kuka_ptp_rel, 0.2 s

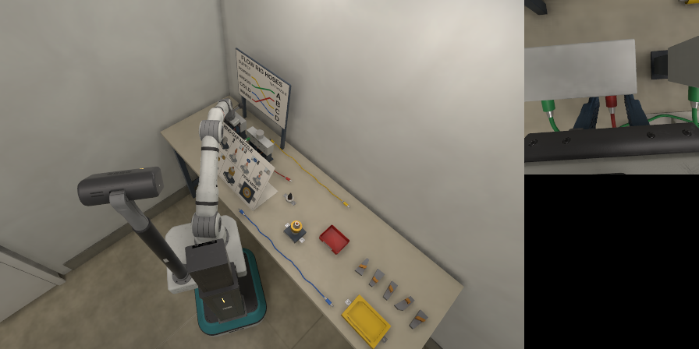R joints 17 51 69 -13 51 -128, 729 -250 956, 11 -22 -97, -89 -46 0, 35. Torso joints 527. Base. Camera -489 -99 2195, 55 -15 -82, -25 -97 1

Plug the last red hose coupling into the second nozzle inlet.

PTP_REL {A1 0.03, A2 -0.33, A3 -0.32, A4 0.44, A5 0.85, A6 -0.42}
